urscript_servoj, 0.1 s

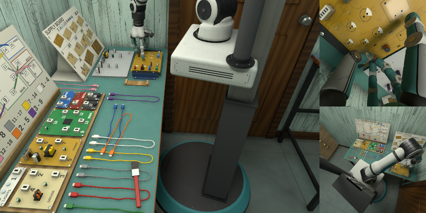R joints 35 49 99 1 32 -51, 504 -306 836, 0 1 -100, 97 26 1, 6, tips 0 -11 146, 93 -30 144, 7 9 146, -6 8 147, -90 -29 145. Torso joints 742. Base. Camera -31 914 1461, 24 -74 -62, -95 -32 1
servoj([0.6076, 0.8538, 1.7333, 0.0133, 0.5533, -0.8821])
rq_move(246)
set_thumb([0.000, -0.011, 0.146])
set_index([0.093, -0.030, 0.144])
set_middle([0.007, 0.009, 0.146])
set_ring([-0.006, 0.008, 0.147])
set_little([-0.090, -0.029, 0.145])
set_torso([0.742])
set_base([0.000, 0.000, 0.0000])

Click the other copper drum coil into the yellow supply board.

servoj([0.6105, 0.8586, 1.7295, 0.0094, 0.5510, -0.8793])
rq_move(255)
set_thumb([0.000, 0.007, 0.135])
set_index([0.092, -0.030, 0.144])
set_middle([-0.003, -0.004, 0.136])
set_ring([0.003, -0.006, 0.136])
set_little([-0.089, -0.029, 0.145])
set_base([0.000, 0.000, -0.0002])
